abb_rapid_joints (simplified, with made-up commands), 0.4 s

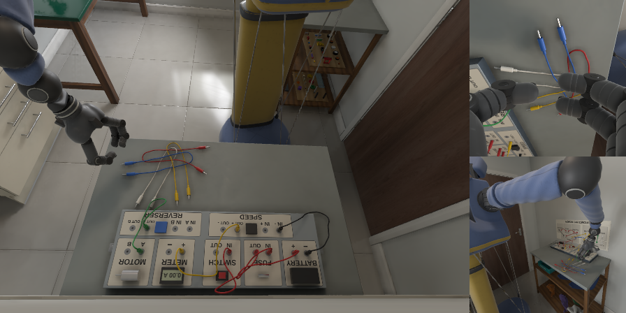R joints 84 92 -106 99 -61 12 -59, 511 -710 148, 9 29 -95, -91 40 4, 20, tips 0 -22 158, 15 20 160, -15 21 160. Torso joints 870. Base. Camera 961 -482 793, -49 17 -86, 21 97 8
MoveAbsJ [83.5,92.3,-106.2,98.9,-60.7,12.4,-59.3], v10, fine, tool0;
g_MoveTo 19.8;
Set_thumb [0.0,-21.9,158.4];
Set_index [15.2,20.2,160.4];
Set_middle [-15.2,20.5,159.9];
Set_torso [869.7];
Set_base [0.0,0.0,0.0];

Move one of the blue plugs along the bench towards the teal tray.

MoveAbsJ [76.4,90.9,-110.5,91.3,-51.9,21.1,-54.3], v300, fine, tool0;
g_MoveTo 20.0;
Set_thumb [0.0,-21.6,158.6];
Set_index [15.2,20.1,160.5];
Set_middle [-15.2,21.2,159.8];
